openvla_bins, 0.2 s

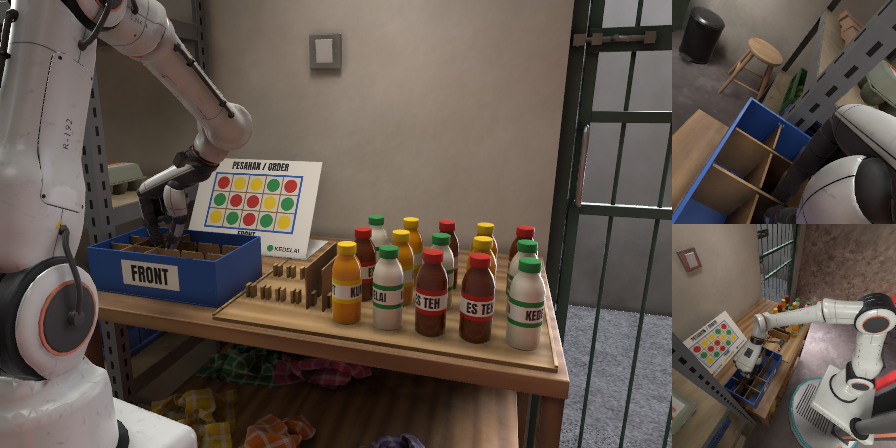R -357 43 1032, -6 96 28, -92 -16 35, 0, tips 21 55 176, 23 77 178, 9 65 89, -14 60 80, -31 59 72. Camera 379, 0 -97 -25

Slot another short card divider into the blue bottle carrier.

129 126 128 128 128 128 0 128 127 128 127 130 128 128 128 128 128 128 128 128 128 128
